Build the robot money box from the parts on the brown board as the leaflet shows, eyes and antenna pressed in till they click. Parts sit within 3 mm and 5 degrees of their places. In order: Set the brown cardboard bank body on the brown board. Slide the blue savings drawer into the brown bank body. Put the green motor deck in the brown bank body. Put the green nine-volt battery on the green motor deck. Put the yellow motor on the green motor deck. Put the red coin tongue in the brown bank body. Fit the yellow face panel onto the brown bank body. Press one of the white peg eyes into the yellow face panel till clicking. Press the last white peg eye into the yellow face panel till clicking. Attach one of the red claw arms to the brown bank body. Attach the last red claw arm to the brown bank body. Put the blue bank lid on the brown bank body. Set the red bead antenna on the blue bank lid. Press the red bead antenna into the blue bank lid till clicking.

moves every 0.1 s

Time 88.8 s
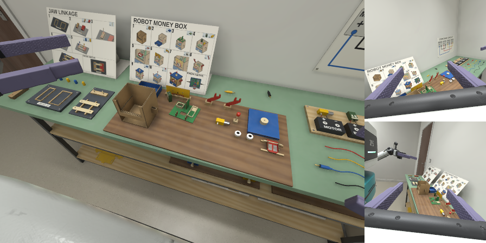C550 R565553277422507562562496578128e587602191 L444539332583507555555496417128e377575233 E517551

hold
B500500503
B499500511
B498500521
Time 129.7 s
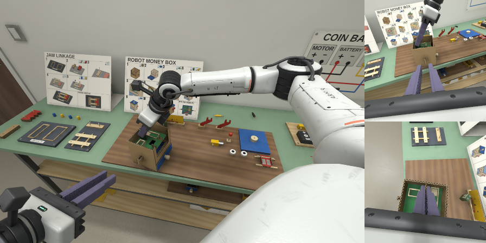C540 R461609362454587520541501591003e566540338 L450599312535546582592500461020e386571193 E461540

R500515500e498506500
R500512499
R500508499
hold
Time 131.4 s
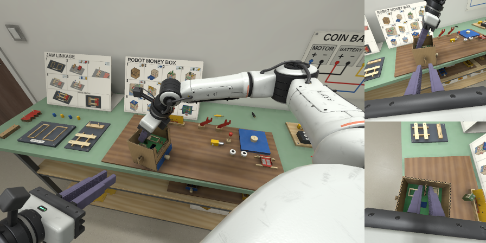C540 R462612362454587520541501591017e566542338 L450599312535546582592500461020e386571193 E461540

R504479500500501499500
R505475503499504499500
R509476513498508498500
R513479524497512497500
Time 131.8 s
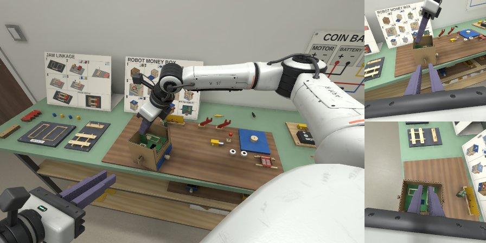C540 R464602364457588521546501589017e568539338 L450599312535546582592500461020e386571194 E461540

R517486534497515496500
R520495540497516496509
R521504543497516496500
R519511543497516496500
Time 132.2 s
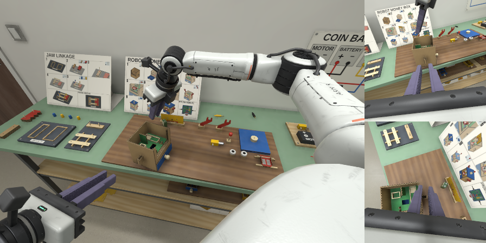C540 R473599381468591526566502575017e565537339 L450599312535546582592500461020e386571193 E461540

R515519541497516496500e483500503
R512526538497516496500e477505503
R508529531498515496500e476508502
R505532523498513496500e474512501
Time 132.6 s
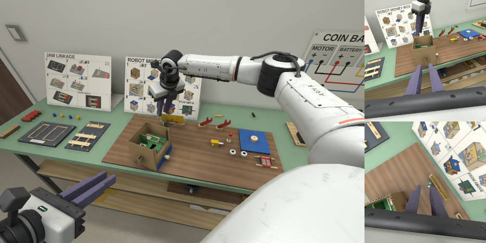C540 R479610397480594526582502557026e556539340 L450599312534546582592500461020e386571193 E461540

R502525514499509498500e481510501
R501518506500505499500
R500509502
R500502500501501500500
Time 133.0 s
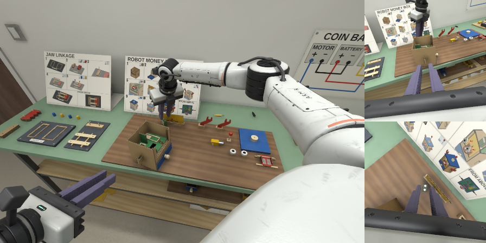C540 R479617401485595527587500549026e550542340 L450598312535546582592500461020e386571194 E461540

R500500500
hold
R499501500
R499506500
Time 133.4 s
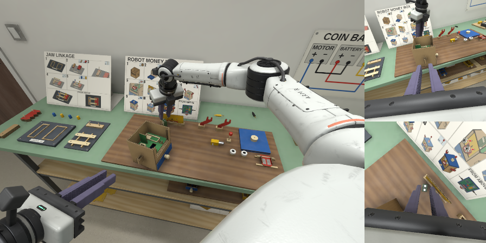C540 R479617401485595527588500548026e550542340 L450598312535546582592500461020e386571194 E461540

R499512501
R499515502
R499515501
R499511501
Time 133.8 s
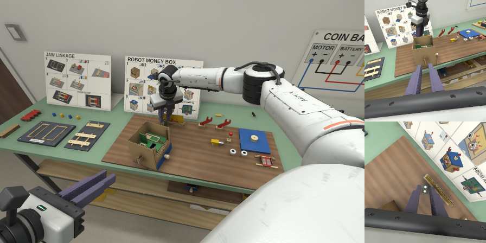C540 R479623402485595527588500548026e548544340 L450598312535546582592500461020e386571194 E461540

R499508501
R500506501
R500504501
R500502500
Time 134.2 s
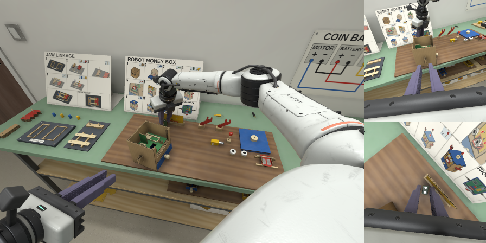C540 R479626402485595527588500548026e548546340 L450598312535546582592500461020e386571194 E461540

hold
hold
R500500500500499500474
hold
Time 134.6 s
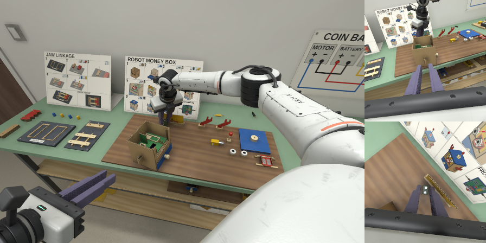C540 R479626402485595527587500549026e548546340 L450598312535546582592500461020e386571194 E461540

hold
hold
hold
hold
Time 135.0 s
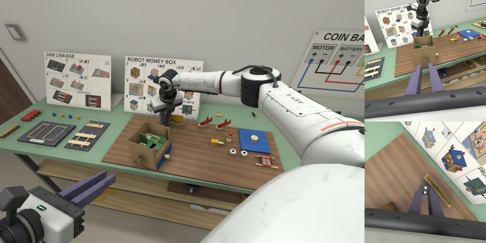C540 R479626402485595527587500549015e548546340 L450598312535546582592500461020e386571194 E461540

hold
hold
R500492500500502500500
R501483499500504500500
R502471494500508500500
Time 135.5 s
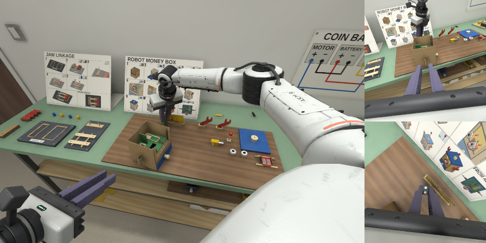C540 R479621401486595528589500545015e548544340 L450598312535546582592500461020e386571194 E461540

R504463487500512500500
R505458479499515499500
R505459473499517499500
R502462468500518500500
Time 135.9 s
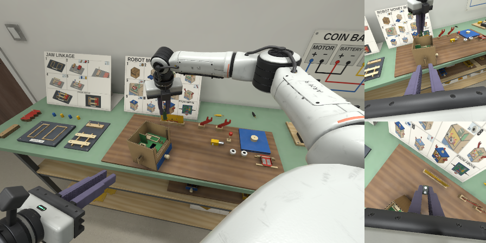C540 R481603391493595531597500522015e554536340 L450598312535546582592500461020e386571194 E461540

R499465464499518500500
R495468461499517499500
R490472459499517499500
R483477458499518499500
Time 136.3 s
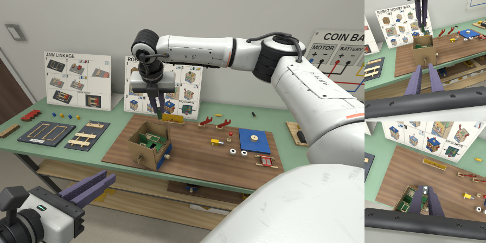C540 R478589374501595532600500496015e552529340 L450598312535546582592500461020e386571194 E461540

R478483458499518500500
R474495461500517500500
R473506466500516500500e461496495
R476521475499514500500e466504495
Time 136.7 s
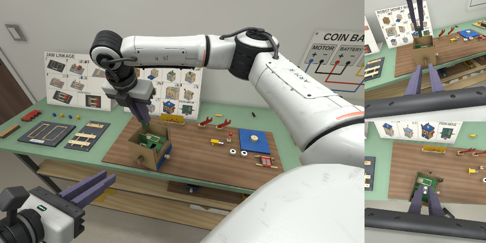C540 R466589358509595530595500470015e537527339 L450598312535546582592500461020e386571194 E461540

R481530483499511500500
R489532490500507500500
R495527496500504501500
R498521499500503501500
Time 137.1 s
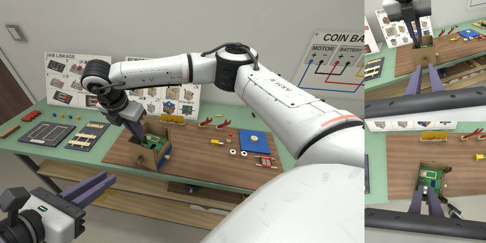C540 R462603354512595528592500460015e529533337 L450599312535546582592500461020e386571193 E461540

R499516499
R499508499
R500502500
hold
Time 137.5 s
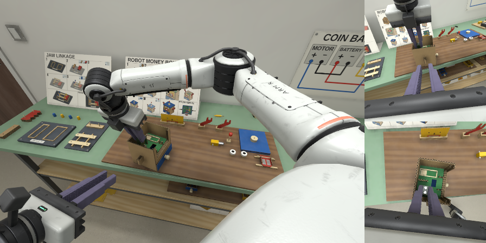C540 R462606354513595528591500460015e528535337 L450599312535546582592500461020e386571193 E461540

hold
R499501498
R498503496
R499506497499500500500
